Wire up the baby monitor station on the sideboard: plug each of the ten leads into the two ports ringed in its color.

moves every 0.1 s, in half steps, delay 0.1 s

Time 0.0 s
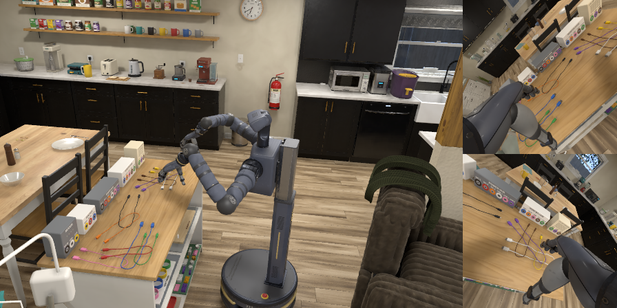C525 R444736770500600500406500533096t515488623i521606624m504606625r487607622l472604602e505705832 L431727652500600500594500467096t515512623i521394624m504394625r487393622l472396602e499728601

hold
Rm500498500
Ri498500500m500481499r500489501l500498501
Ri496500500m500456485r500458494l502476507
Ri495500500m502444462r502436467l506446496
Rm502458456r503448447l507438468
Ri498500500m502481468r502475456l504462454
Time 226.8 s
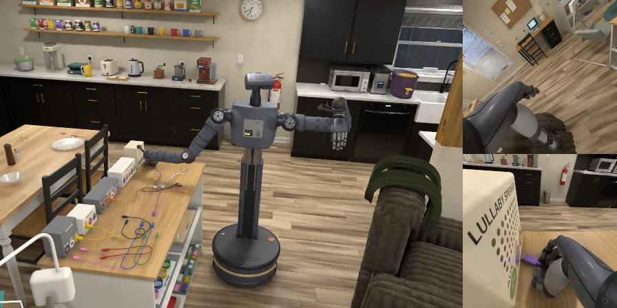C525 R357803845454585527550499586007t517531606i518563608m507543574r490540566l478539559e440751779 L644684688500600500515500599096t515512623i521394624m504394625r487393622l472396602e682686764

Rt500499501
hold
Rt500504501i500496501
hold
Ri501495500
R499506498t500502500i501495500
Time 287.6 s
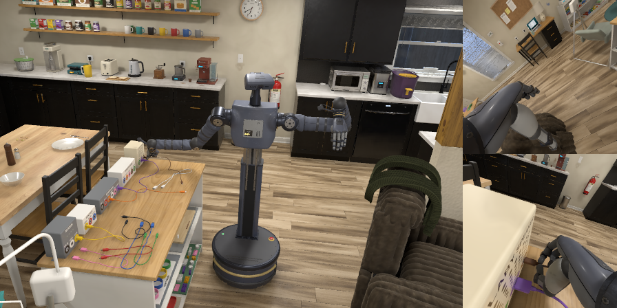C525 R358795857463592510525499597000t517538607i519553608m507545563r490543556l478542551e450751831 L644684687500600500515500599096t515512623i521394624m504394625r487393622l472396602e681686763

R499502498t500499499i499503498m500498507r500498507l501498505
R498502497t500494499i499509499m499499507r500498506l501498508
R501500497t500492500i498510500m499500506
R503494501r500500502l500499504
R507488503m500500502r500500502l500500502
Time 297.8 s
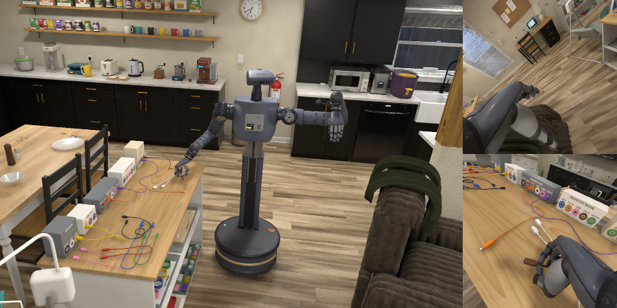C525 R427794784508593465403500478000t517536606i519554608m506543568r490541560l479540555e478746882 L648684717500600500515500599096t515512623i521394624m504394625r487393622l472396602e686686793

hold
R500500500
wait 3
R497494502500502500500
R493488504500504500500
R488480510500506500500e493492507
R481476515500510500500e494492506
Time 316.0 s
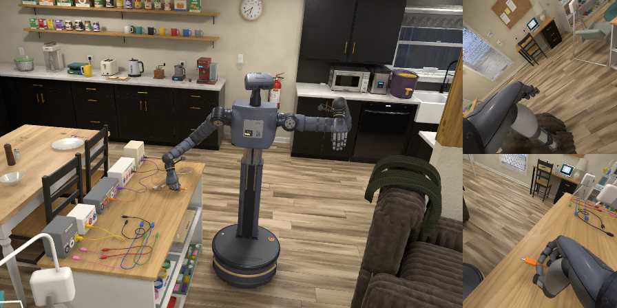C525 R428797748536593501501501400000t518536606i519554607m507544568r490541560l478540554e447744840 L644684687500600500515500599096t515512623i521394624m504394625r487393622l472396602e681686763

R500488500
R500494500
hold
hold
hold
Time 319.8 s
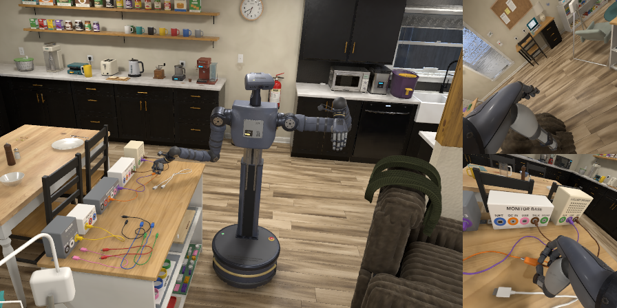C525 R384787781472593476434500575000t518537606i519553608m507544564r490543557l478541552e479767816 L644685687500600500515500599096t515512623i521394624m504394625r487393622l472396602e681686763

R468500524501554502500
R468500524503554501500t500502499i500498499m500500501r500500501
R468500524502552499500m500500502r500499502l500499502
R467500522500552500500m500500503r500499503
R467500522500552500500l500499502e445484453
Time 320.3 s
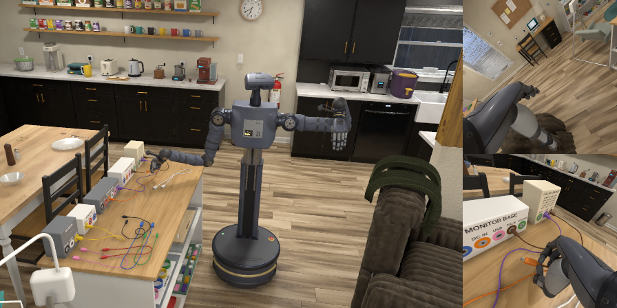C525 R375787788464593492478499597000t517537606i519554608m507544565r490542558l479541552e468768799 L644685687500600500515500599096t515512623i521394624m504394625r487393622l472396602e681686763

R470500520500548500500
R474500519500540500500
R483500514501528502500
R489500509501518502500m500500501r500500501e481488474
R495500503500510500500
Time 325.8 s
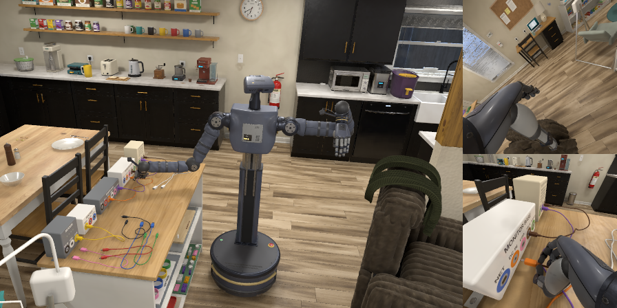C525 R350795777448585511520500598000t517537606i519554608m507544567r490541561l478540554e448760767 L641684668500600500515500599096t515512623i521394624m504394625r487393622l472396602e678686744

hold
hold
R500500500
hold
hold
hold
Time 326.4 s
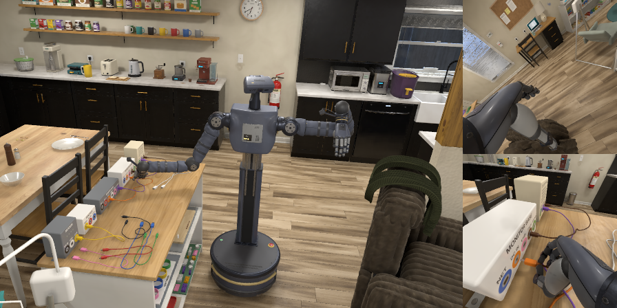C525 R350795777448585511520500598000t517537606i519554608m507544567r490541561l478540554e447760767 L641684668500600500515500599096t515512623i521394624m504394625r487393622l472396602e678686744

hold
R496498501
R490498499500502500500
R490500499
R491500501
R494500502
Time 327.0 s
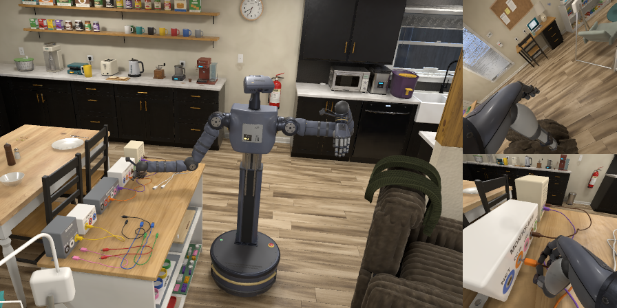C525 R348795777448585511521500598000t517537606i519554608m507544567r490541561l478540554e446759767 L641684668500600500515500599096t515512623i521394624m504394625r487393622l472396602e678686744

R494498502
R494500502
R491500501
hold
Rt501503499i501497499r500500499
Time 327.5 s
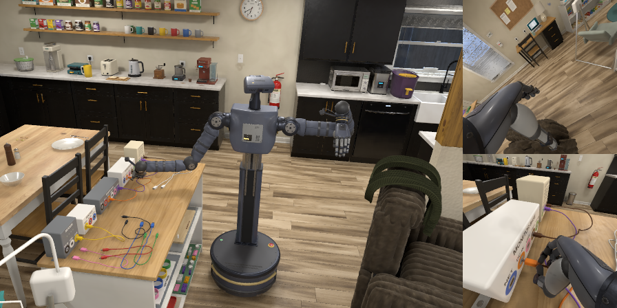C525 R347795778449585511521500598000t517537606i519554608m507544567r490541561l478540554e444758766 L641685668500600500515500599096t515512623i521394624m504394625r487393622l472396602e678686744

Ri501496498m500500499
R494500502t501504498m500500498r500501498l500501499
Rt501506497i501494497r500501498
R488498501t501509496i501492495m500500498l500501498
R484498501t502510495i502491495m500500498r500500498
R481498500m500501498r500501498l501500498
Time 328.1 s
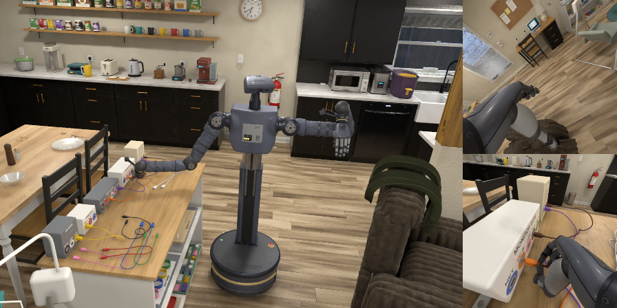C525 R346795778449585511522500598000t517537606i519554608m507544565r490542558l478541553e444758766 L641685668500600500515500599096t515512623i521394624m504394625r487393622l472396602e678686744

R478498500
R472498497
R468496495i495492496m500500499
R466496496
R466498499
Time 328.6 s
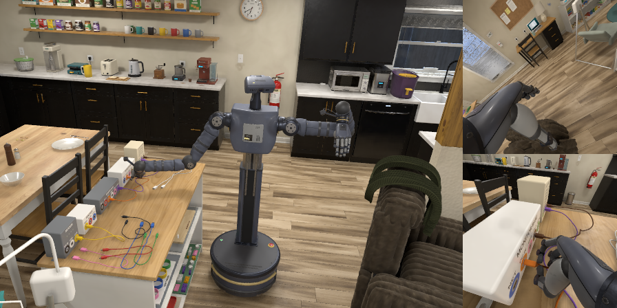C525 R345794778449585512522500597000t515536607i522552604m507545563r490543557l479541551e442756766 L642685668500600500515500599096t515512623i521394624m504394625r487393622l472396602e678686744

R468500499
R471502500t503507496i501494500
R484504501t502504498i500496501m500499502r499499501l500500501
R494504502m500499504r500499502l500499502
R500506500t502504498r500499503l500499503
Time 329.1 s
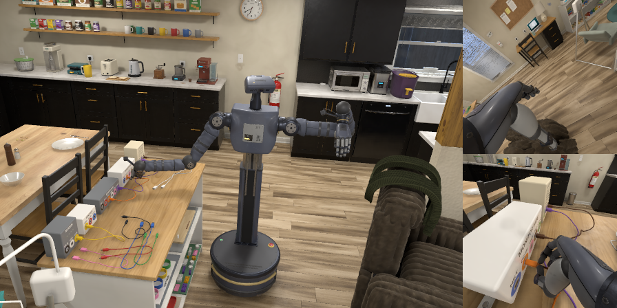C525 R345794778448585511521500598000t516537606i519553606m507544564r490543557l479541552e442756766 L642685668500600500515500599096t515512623i521394624m504394625r487393622l472396602e678686744

R504506499499500498500m500500503r500499503
Rm500500502
Rl501500501
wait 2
R500502500t500502499i500499500
R501500502t500500501i500499500l499500500
Rt500498500i500502500
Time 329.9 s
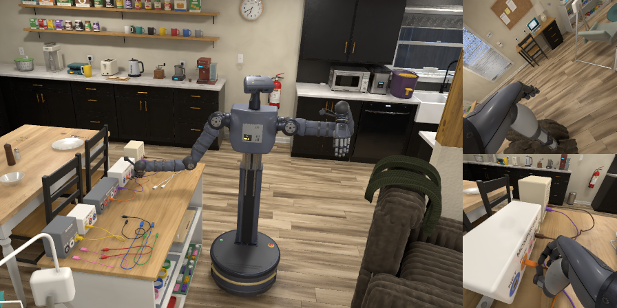C525 R345794778448585511521500598000t517536607i519552607m507544568r490541561l479540555e443757766 L641685668500600500515500599096t515512623i521394624m504394625r487393622l472396602e678686744

Rt500497500i500503500
R500498500t500495500i499505500
R503494498t500495500i498509501m500500502r500500502l501500502
R508486497t501497500i499508501m500499504l501499503
R513476498m499500505
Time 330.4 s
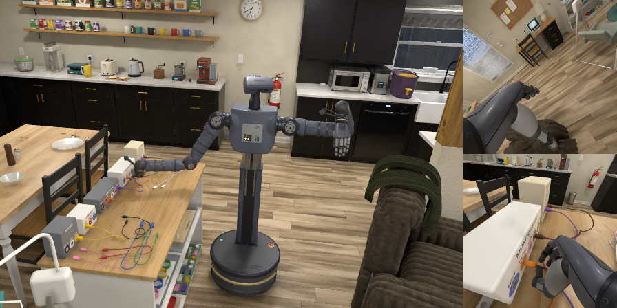C525 R346793778448585511521500598006t517531607i518560607m507544569r490541561l478540556e443757766 L641684668500600500515500599096t515512623i521394624m504394625r487393622l472396602e678686744

R524466496r500500502l501499503
R534460490m500500502r500500502e519512504
R539462479499502496500m500500502r500500502
R537466466499502491500m500500501
R531476449497504488500r500499501
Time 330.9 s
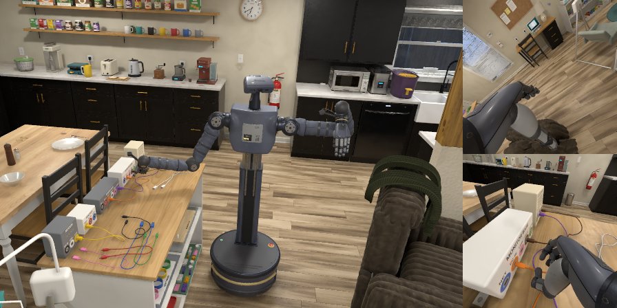C525 R354784775450586511522500598008t518531607i518563608m506543574r490541565l479539559e448760766 L641684668500600500515500599096t515512623i521394624m504394625r487393622l472396602e678686744

R522486440497504485500e495486448
R512492439497504485500r500499501e490480435
R506498443496504486500e491476432
R505500453497504488500e492474438
R503500465499502491500e497476449
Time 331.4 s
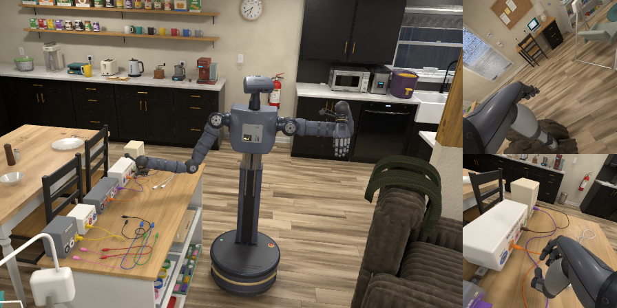C525 R359781760462592510525500597008t518530607i518563608m506543574r490540566l479539559e447756752 L641685667500600500515500599096t515512623i521394624m504394625r487393622l472396602e678686744

R502498474498502494500e499482462
R502500484e500488474
R501500494499500498500e501494487
hold
hold
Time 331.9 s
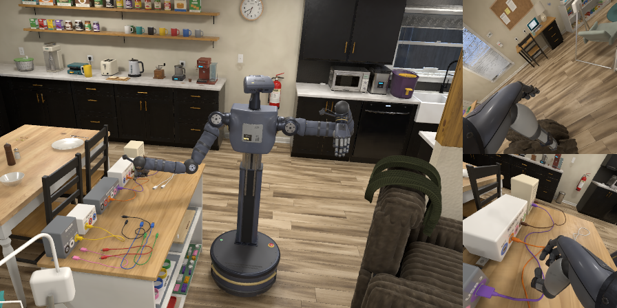C525 R360781755466594509526500596008t518530607i518563608m506543574r490540566l479539559e446752743 L641684667500600500515500599096t515512623i521394624m504394625r487393622l472396602e678686744

hold
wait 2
B503500500
R500500500 B509500500
B516500500
B523500500
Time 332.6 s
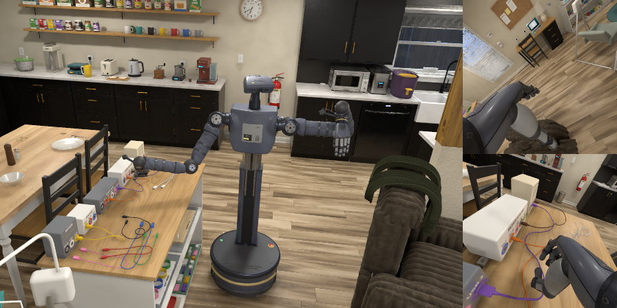C525 R359781754466593509526501596008t518530607i518563608m506543574r490540566l479539559e446752742 L641684667500600500515500599096t515512623i521394624m504394625r487393622l472396602e678686742

B530500500
B536500500
B542500500
B547500500
B552500501
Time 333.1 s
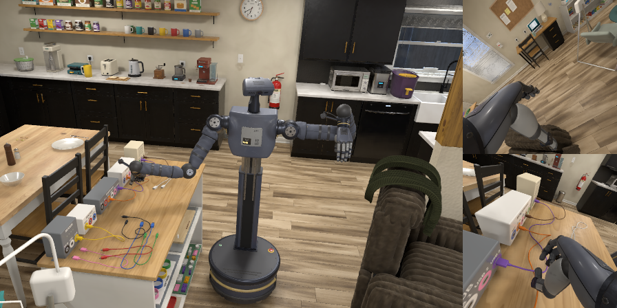C525 R357781737466593509526500596008t518530607i518563608m506543574r490540566l479539559e444752726 L638684650500600500515500599096t515512623i521394624m504394625r487393622l472396602e676686726

B557500501
B561500500
B565500500
B568500500
B571500500
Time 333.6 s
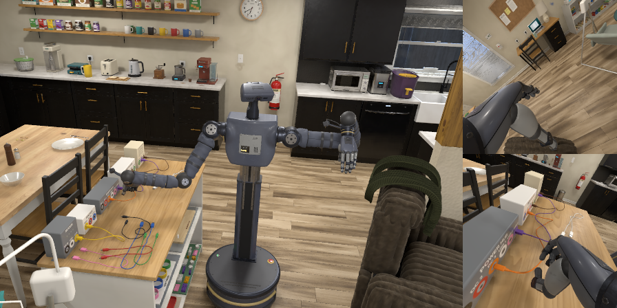C525 R352781706466593509526500597008t518530607i518563608m506543574r490540566l479539559e439752695 L634684619500600500515500599096t515512623i521394624m504394625r487393622l472396602e671686695

B573500500
B574500500
B574500500
B574500500
B574500500
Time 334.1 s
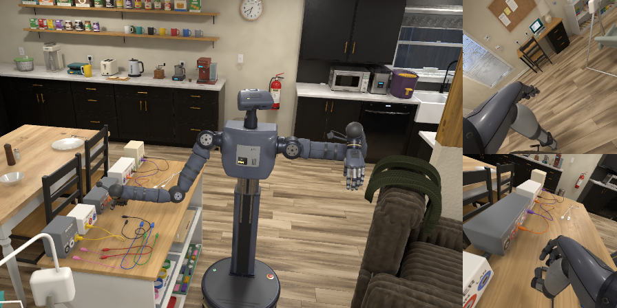C525 R347781668466593509526500597008t518530607i518563608m506543574r490540566l479539559e434752657 L628685581500600500515500599096t515512623i521394624m504394625r487393622l472396602e666686657

B573500500
B571500500
B569500500
B566500500
B562500500
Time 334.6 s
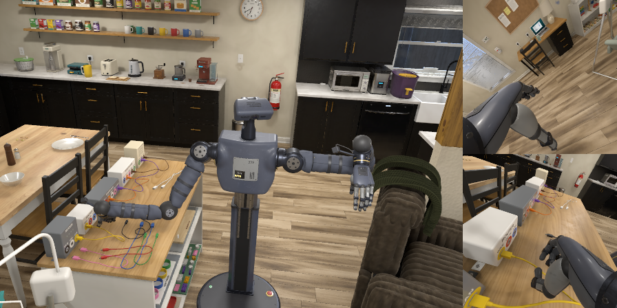C525 R341781630466593509526500597008t518530607i518563608m506543574r490540566l479539559e428752619 L622685542500600500515500599096t515512623i521394624m504394625r487393622l472396602e660686619

B558500500
B553500500
B548500500
B543500500
B538500500
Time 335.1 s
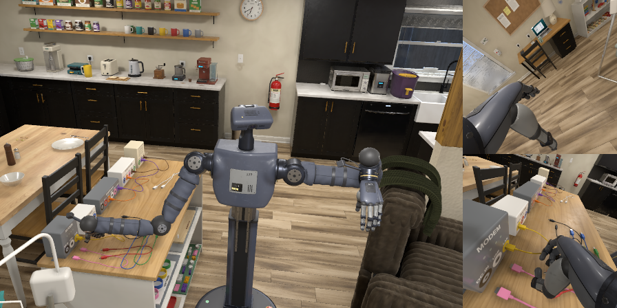C525 R337781600466593509526500596008t518530607i518563608m506543574r490540566l479539559e424752589 L618685513500600500515500599096t515512623i521394624m504394625r487393622l472396602e656686589

B531500500
B524500500
B518500500
B511500500
hold
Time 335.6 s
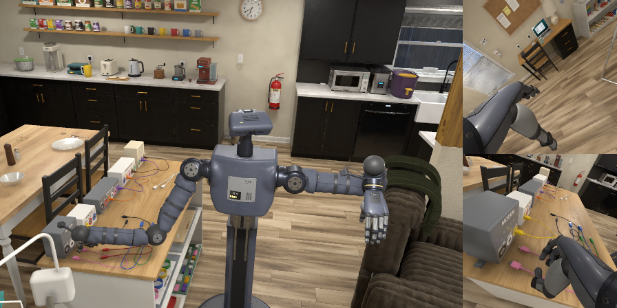C525 R334781584466593509526500597008t518530607i518563608m506543574r490540566l479539559e421752573 L616685497500600500515500599096t515512623i521394624m504394625r487393622l472396602e653686574

hold
hold
R494512506
R488528508
R482544512
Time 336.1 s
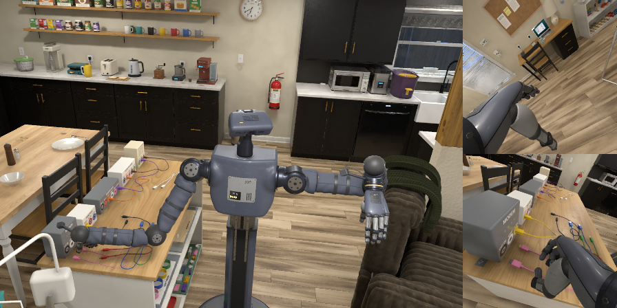C525 R334782584466593509526500597008t518530607i518563608m506543574r490540566l479539559e421752573 L616684497500600500515500599096t515512623i521394624m504394625r487393622l472396602e653686573

R478550517
R481544518
R487532513
R493518507
R497506502
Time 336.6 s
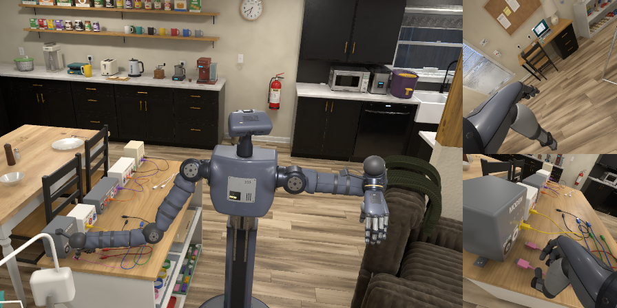C525 R329793588466594509526500596008t518530607i518563608m506543574r490540566l479539559e418751576 L616684497500600500515500599096t515512623i521394624m504394625r487393622l472396602e653686573

hold
hold
R500500500
hold
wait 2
R498510501
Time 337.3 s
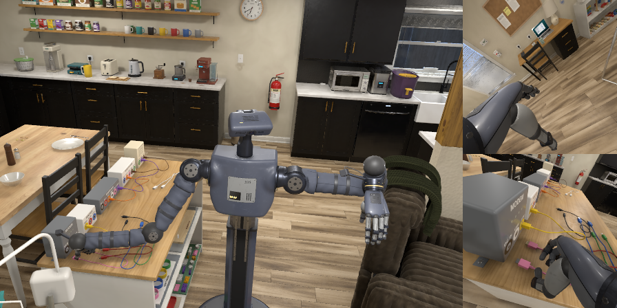C525 R329794588466593509526500597008t518530607i518563608m506543574r490540566l479539559e417751576 L616684497500600500515500599096t515512623i521394624m504394625r487393622l472396602e653686573

R494520502
R489530502501502502500
R488534503
R489530502
R492522503
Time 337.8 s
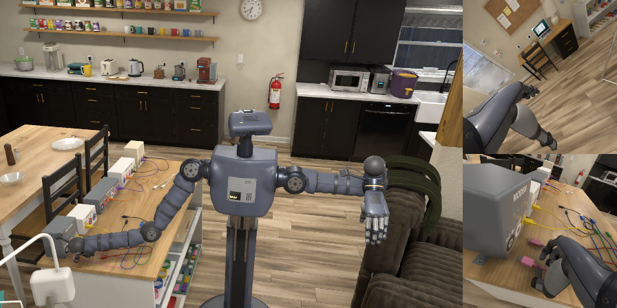C525 R327800588465593510527500596008t518530607i518563608m506543574r490540566l479539559e415750577 L616684497500600500515500599096t515512623i521394624m504394625r487393622l472396602e653686573

R496514501
R497510502
hold
hold
R500502500t499504500i500496500
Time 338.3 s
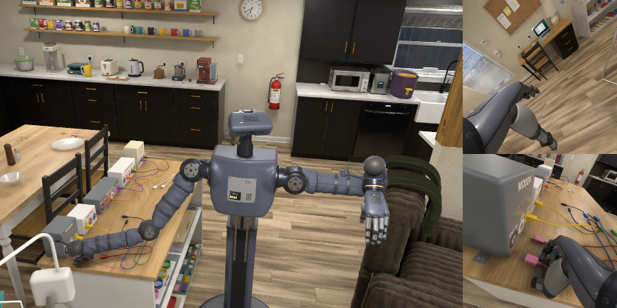C525 R325803589465593510527500596008t518530607i518563608m506543574r490540566l479539559e413749578 L616685497500600500515500599096t515512623i521394624m504394625r487393622l472396602e653686573

Rt499505500i500495500
Ri500495500
Rt500503500i501495500
Ri501495500
Ri501495500
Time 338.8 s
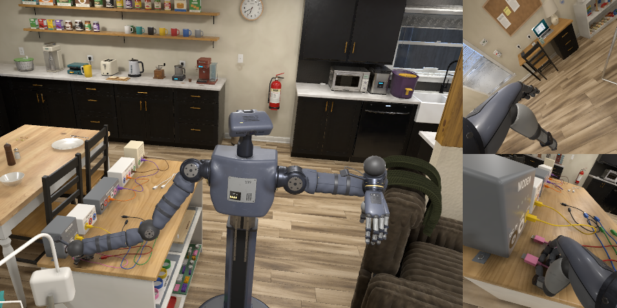C525 R325803589465593510527500596000t518535606i519557608m506543574r490540566l479539559e413749578 L616685497500600500515500599096t515512623i521394624m504394625r487393622l472396602e653686573

Rt500502500i500495500
Rt500498500i500499500
Rt500502499i500497498m500500499r500500499
Rt500504498i501495497m500500497r500500497l500500498
hold
R500498500i501496498m500500497r500500497l501500497
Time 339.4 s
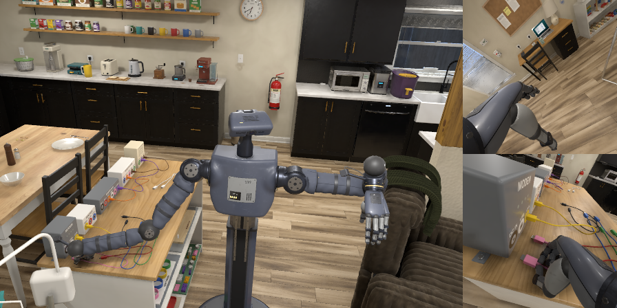C525 R325804589465593510527500596000t518536606i519553608m506543573r490540565l479539559e413749578 L616685497500600500515500599096t515512623i521394624m504394625r487393622l472396602e653686573

R500496500m500500497r500500497l501501497
R498492501t500503499i500497499m500500497
R498486501t500502499m500500497r500501498l500501498
R500480500
R500476500
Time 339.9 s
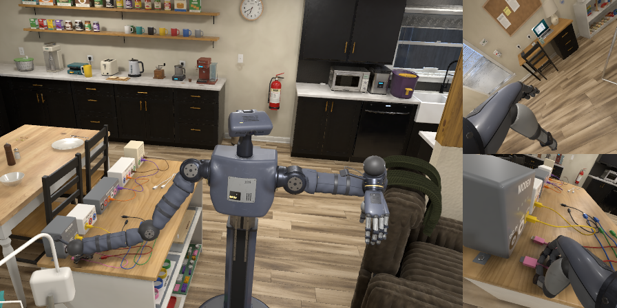C525 R325802589465593510527500596000t517536606i519553608m506544568r490540561l479540555e413749578 L616684497500600500515500599096t515512623i521394624m504394625r487393622l472396602e653686573

R500474500t501503499
R500472500
R500474500
R500480500
R500488500
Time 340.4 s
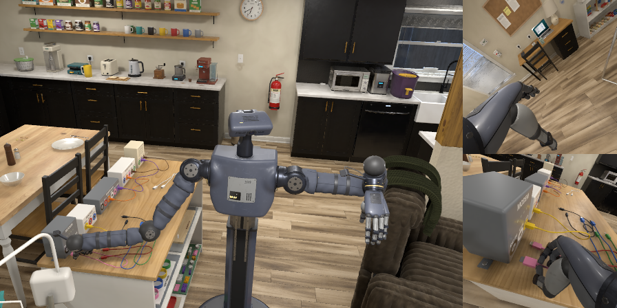C525 R325795589465593510527500596000t518536607i519553608m506544567r490541560l479540554e414749577 L616684497500600500515500599096t515512623i521394624m504394625r487393622l472396602e653686573

hold
hold
hold
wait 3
R506490501504500507500
R513476506509502518500
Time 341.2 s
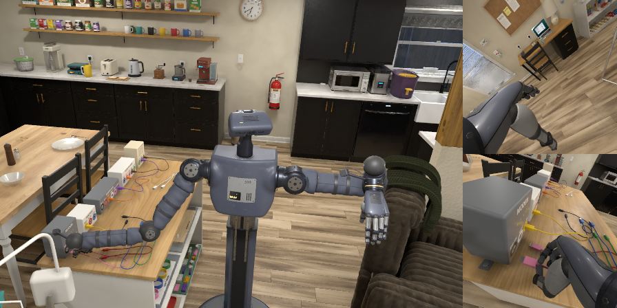C525 R325794589465593510527500596000t518536607i519553608m506544567r490541560l479540554e414749577 L616684497500600500515500599096t515512623i521394624m504394625r487393622l472396602e653686573

R527458511517506529500
R537440516523510542500
R547424520525510553500t500504498m500500501
R552414521526508557500i501496498m500501500
R554408520524506558500t501505498m500501499r500501499l500501499
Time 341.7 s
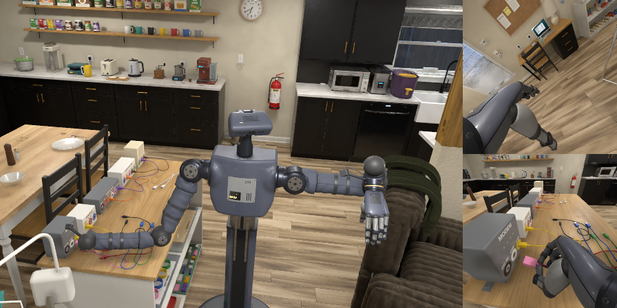C525 R332780593440576526533494594000t517536607i519553608m506544567r490541560l479540554e428759579 L616685497500600500515500599096t515512623i521394624m504394625r487393622l472396602e653686573

R551404519523504557500i501495497m500501498r500501498
R548400519522500555500t501506497m500500497l500501498
R545398518518500553500i501494497m500500497r499501498
R540396517516498549500t501506497r499501498l500501498
R533394514515498545500e508510545
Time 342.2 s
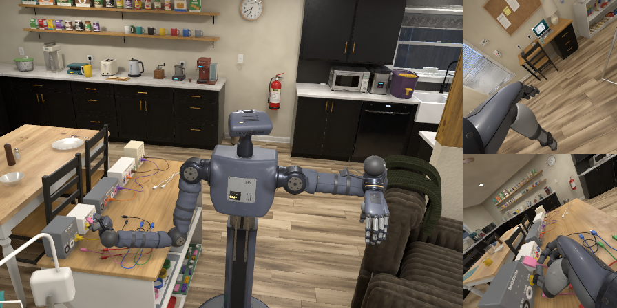C525 R344753598413532537538495592000t518536606i519552608m506545564r490542558l479541552e443767590 L616684497500600500515500599096t515512623i521394624m504394625r487393622l472396602e653686573

R529394512515498541500r500501498e495504539
R523392509511498536500e485500529
R516392506511498531500
R512392504509500528500
R508390502505500523500
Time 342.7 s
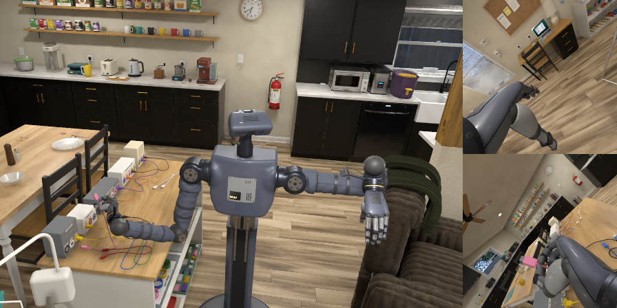C525 R351723601407495537537498593000t518536606i519552608m506545563r490543556l478542551e442768598 L616684497500600500515500599096t515512623i521394624m504394625r487393622l472396602e653686573

R506390501505498518500
R501390502503498515500e442478488
R500390500502498513500
R498388501503498512500
R498390501504498509500
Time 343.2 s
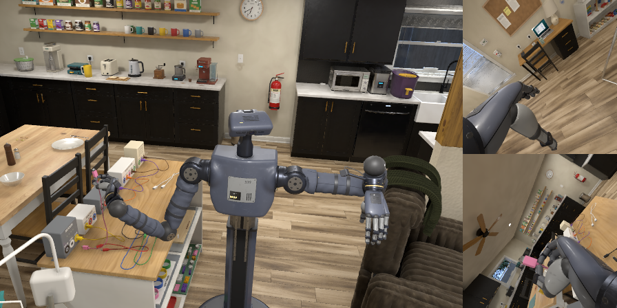C525 R353693601409479535536501593000t518536606i519552608m506545563r490543556l478542551e428762595 L616684497500600500515500599096t515512623i521394624m504394625r487393622l472396602e653686573

R500390500506496508500e431456476
R500390500506496508500e431452479
R501396502506496508500e437450481
R502408503504496507500e447452482
R504432502504496507500e462464489
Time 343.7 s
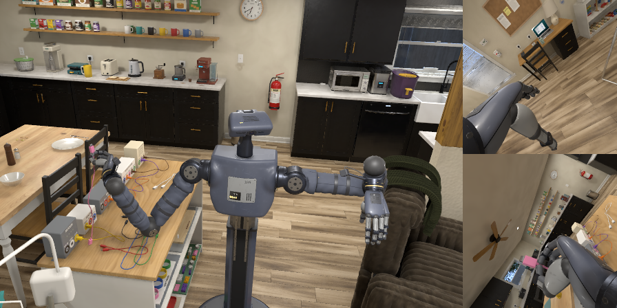C525 R353664601410471532533500594000t518536606i519552608m506545563r490543556l478542551e411751587 L616684497500600500515500599096t515512623i521394624m504394625r487393622l472396602e653686573

R504458502e476478497
R503480501e490490499
hold
hold
Ri501495497m500501499
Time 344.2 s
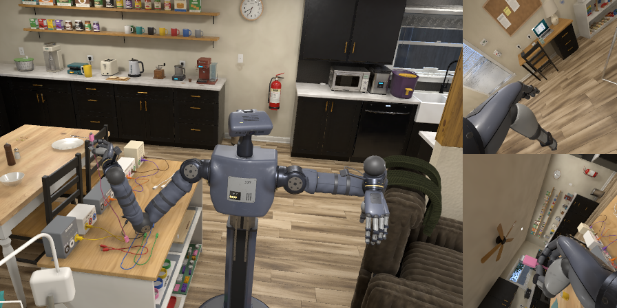C525 R353653601410468530532499595000t518536606i519552608m506545563r490543556l478542551e405745586 L616684497500600500515500599096t515512623i521394624m504394625r487393622l472396602e653686573

Rt500504498i500497498m500501500r500500501
Rm500500502r500499502l501499502
Rm500499503r500499503
Rm500499503l501499503
Rt501503499m500499503r500499502
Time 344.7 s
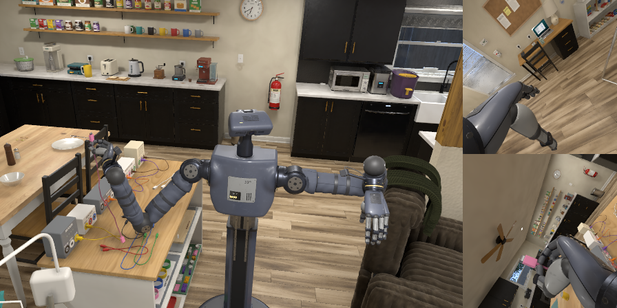C525 R353653601410468530532499595000t517536606i519552608m506545565r490542558l479541552e405745586 L616684497500600500515500599096t515512623i521394624m504394625r487393622l472396602e653686573

hold
hold
hold
hold
hold
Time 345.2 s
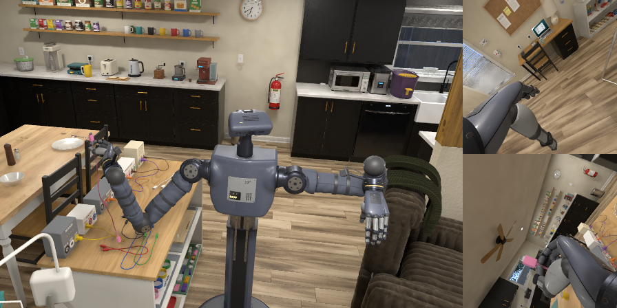C525 R353653601410468530532499595000t517536607i519552608m507544567r490541560l479541554e405745586 L616684497500600500515500599096t515512623i521394624m504394625r487393622l472396602e653686573

hold
hold
hold
hold
hold
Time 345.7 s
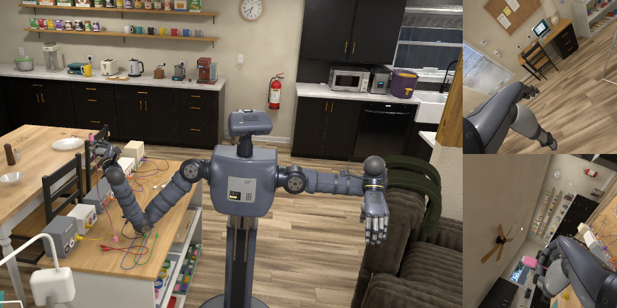C525 R353653601410468530532499595000t517536607i519552608m507544567r490541560l479541554e405745586 L616684497500600500515500599096t515512623i521394624m504394625r487393622l472396602e653686573

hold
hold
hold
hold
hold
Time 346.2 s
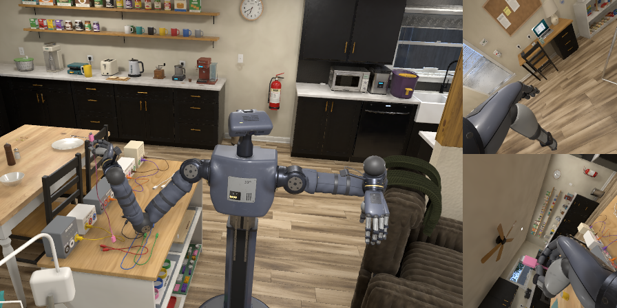C525 R353653601410468530532499595000t517536607i519552608m507544567r490541560l479541554e405745586 L616684497500600500515500599096t515512623i521394624m504394625r487393622l472396602e653686573

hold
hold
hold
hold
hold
